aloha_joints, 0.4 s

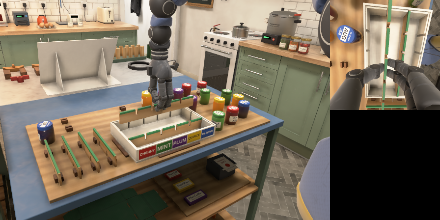R joints 1 123 -38 121 -43 14 -7, 401 -704 129, -3 4 -100, -52 85 5, 0, tips 0 -10 176, 15 11 178, -15 12 178. Torso joints 713. Base. Camera 424 172 525, -5 -90 -43, -100 3 5
[0.011, 2.152, -0.671, 2.114, -0.750, 0.249, -0.130, 0.00, 0.000, -0.010, 0.176, 0.015, 0.011, 0.178, -0.015, 0.012, 0.178, 0.713, 0.000, 0.000, 0.000]

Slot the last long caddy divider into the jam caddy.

[-0.005, 2.128, -0.673, 2.112, -0.749, 0.225, -0.132, 0.00, 0.000, 0.018, 0.159, 0.015, -0.013, 0.166, -0.015, -0.013, 0.166, 0.713, 0.000, 0.000, 0.000]
